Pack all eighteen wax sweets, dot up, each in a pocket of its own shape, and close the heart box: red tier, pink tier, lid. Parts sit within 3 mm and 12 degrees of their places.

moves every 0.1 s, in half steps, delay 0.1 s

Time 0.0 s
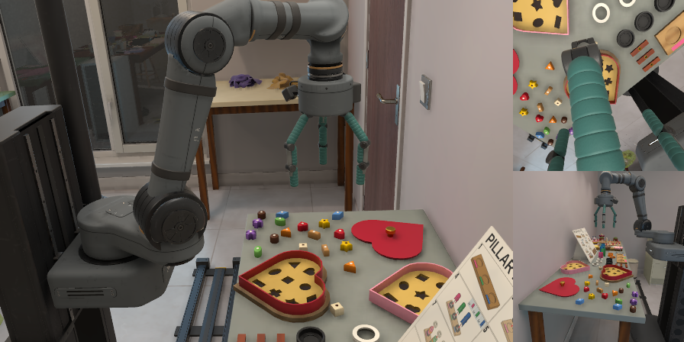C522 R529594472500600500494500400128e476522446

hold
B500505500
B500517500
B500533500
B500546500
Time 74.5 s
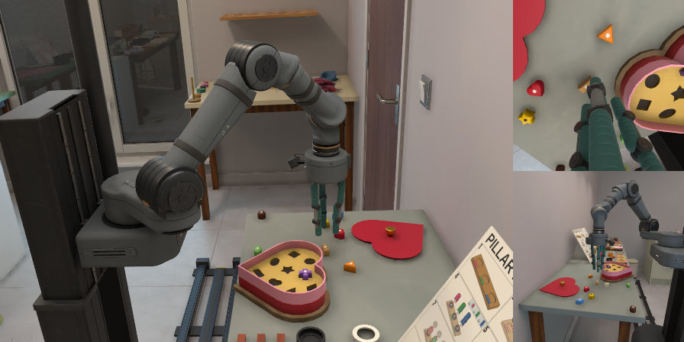C522 R536649522499600500516500401034e496541493

R545530589501466499500
R541536585501466499500
R533540565500472497500
R523542542500482497500
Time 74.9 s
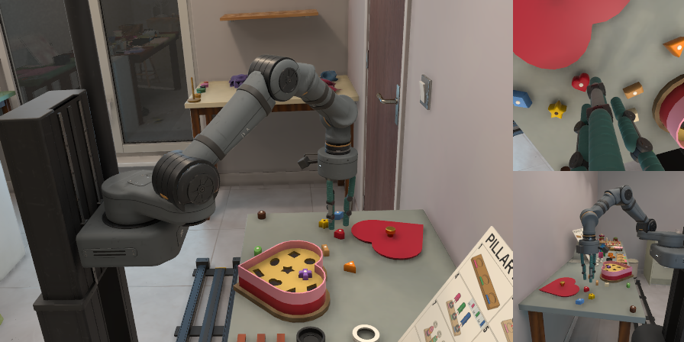C522 R546658543499600499542500409034e508553511

R511532520503490497500
R504514507
hold
hold
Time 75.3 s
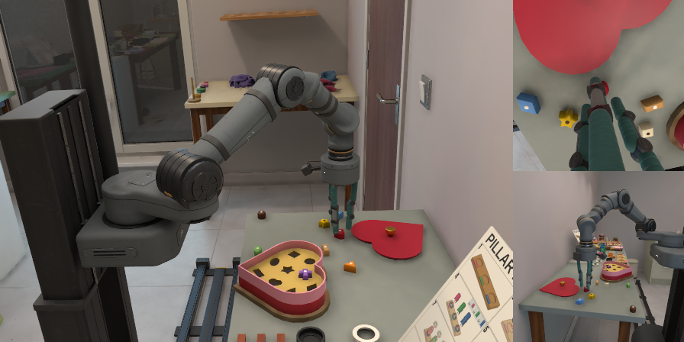C522 R548662546500600500547500411034e510556514

hold
R500514497
R500524497
R499522499
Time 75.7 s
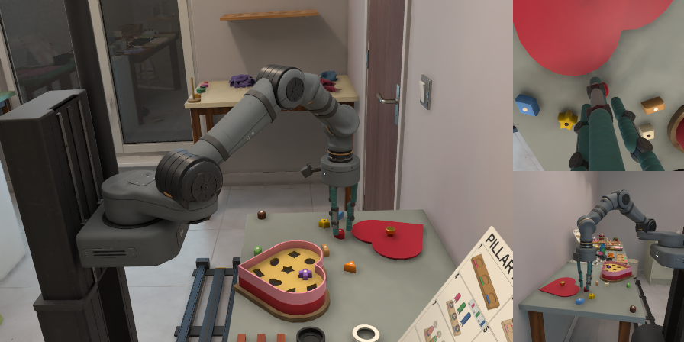C522 R548664545500600500546500411034e510557514

R500512500500500500485
R500506500
R500502500500498500500
hold
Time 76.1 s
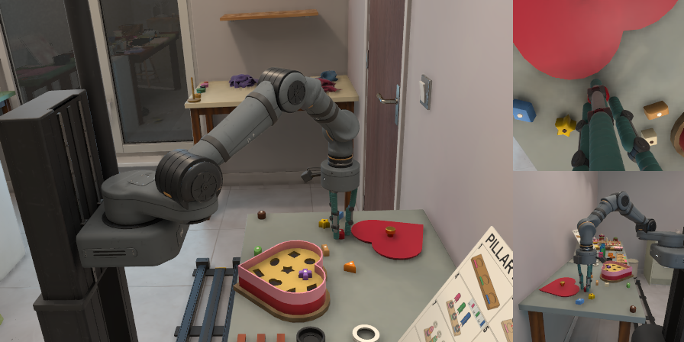C522 R548666545500600500547500412023e511559514

R500496500500498500500
R499478499500496500500
R495458491500494500496
R477444470500484500500
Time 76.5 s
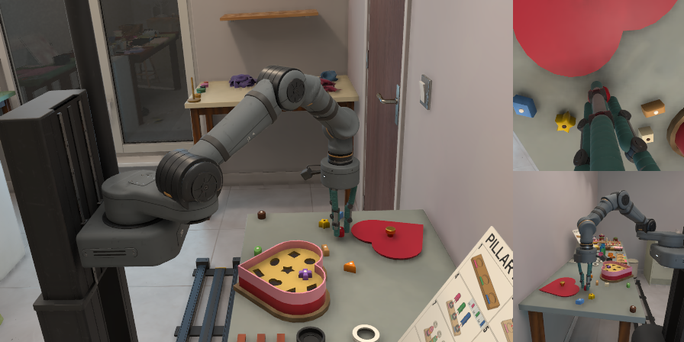C522 R547661544500600500549500413022e509556513

R459442445500472500500
R450450429499466501500
R445462420499466501500e452456438
R443472419499466501500
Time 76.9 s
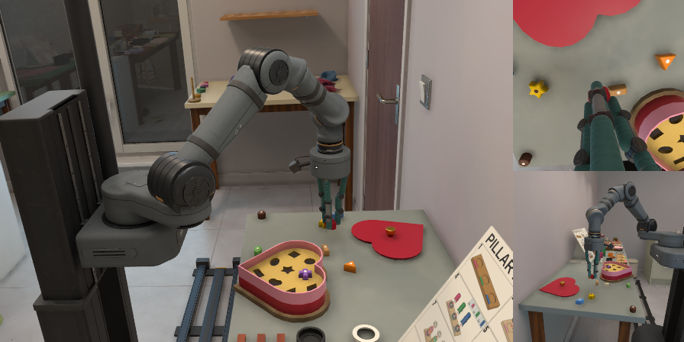C522 R537651530501600500568499427022e499543500

R439478417499466501500
R439482415499466501500
R440486416498466504500
R440488416498466504500
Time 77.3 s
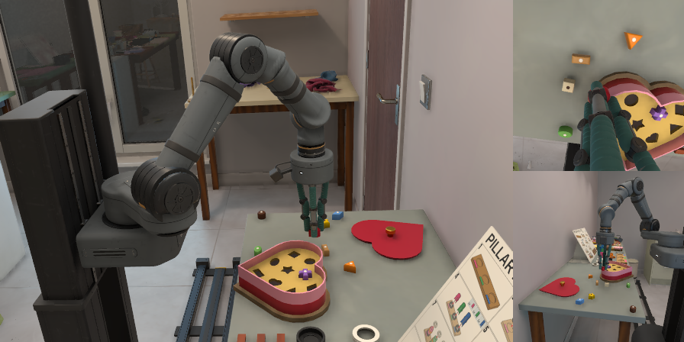C522 R524646512501600501585499447022e487534486

R439492415499464501500
R440496416499464501500
R440498416499466501500
R443504419499468501500
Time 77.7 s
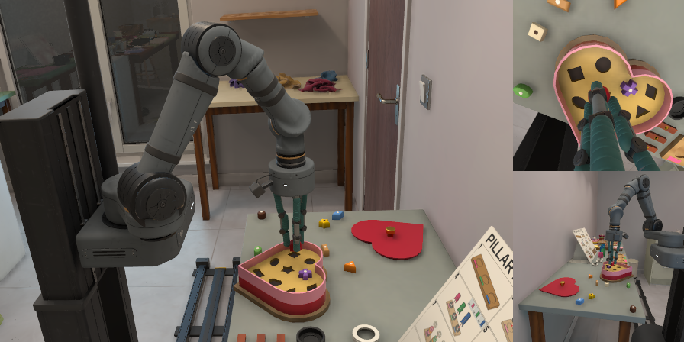C522 R512645496501600501595499469022e478529477

R446510425499470501500
R458518441499478501500
R473522462499486501500
R489516483
